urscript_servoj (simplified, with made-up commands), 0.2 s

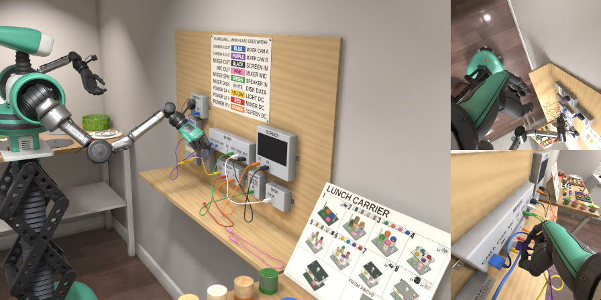R joints 36 23 -3 85 -13 -88 89, 608 -443 218, 50 1 -87, 5 -100 2, 8, tips 17 31 107, 18 61 110, 6 45 62, -10 44 56, -22 42 51. L joints -21 83 44 120 117 -75 134, 407 254 407, 35 -91 -21, -10 -25 96, 20, tips 15 -29 124, 21 -64 125, 4 -65 125, -12 -65 122, -28 -67 109. Torso joints 390. Base. Camera -286 -2025 737, 51 82 -28, 85 -53 1
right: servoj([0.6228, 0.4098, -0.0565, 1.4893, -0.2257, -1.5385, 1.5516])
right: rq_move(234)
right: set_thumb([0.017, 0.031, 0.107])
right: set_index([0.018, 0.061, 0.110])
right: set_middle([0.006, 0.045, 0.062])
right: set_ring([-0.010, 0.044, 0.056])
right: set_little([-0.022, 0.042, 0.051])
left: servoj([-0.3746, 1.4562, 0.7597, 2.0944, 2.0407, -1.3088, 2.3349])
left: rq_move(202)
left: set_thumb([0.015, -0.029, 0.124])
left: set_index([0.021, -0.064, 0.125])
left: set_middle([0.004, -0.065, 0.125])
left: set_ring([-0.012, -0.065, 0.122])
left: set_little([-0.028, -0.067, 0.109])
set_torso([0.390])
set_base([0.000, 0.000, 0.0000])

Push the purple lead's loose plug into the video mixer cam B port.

right: servoj([0.5818, 0.4342, -0.0292, 1.5860, -0.1957, -1.6747, 1.4741])
right: rq_move(255)
right: set_thumb([0.020, 0.051, 0.096])
right: set_index([0.022, 0.041, 0.097])
right: set_ring([-0.010, 0.044, 0.055])
right: set_little([-0.022, 0.043, 0.050])
left: servoj([-0.3748, 1.4581, 0.7591, 2.0935, 2.0414, -1.3083, 2.3353])
left: rq_move(201)
set_base([0.000, 0.000, -0.0001])
